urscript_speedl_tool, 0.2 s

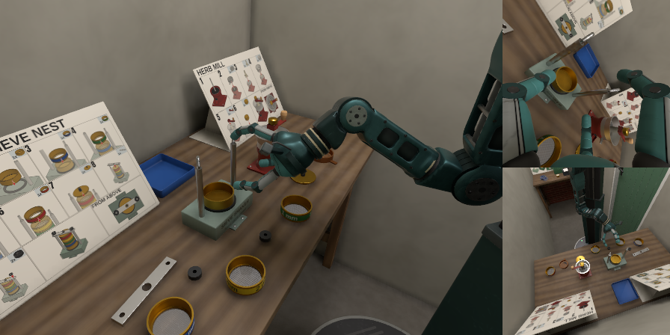R 5 379 597, -75 47 46, 26 -43 86, 106, tips 0 -61 152, 53 31 153, -53 31 153. Base. Camera 577, 2 55 83, 100 -3 0

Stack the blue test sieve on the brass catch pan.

speedl(in_tool([0.013, -0.083, 0.002, 0.16, 0.05, -0.11]), a=5)
rq_move(71)
set_thumb([0.000, 0.000, 0.000])
set_index([0.000, 0.000, 0.000])
set_middle([0.000, 0.000, 0.000])
set_base([0.000, 0.000, 0.00])
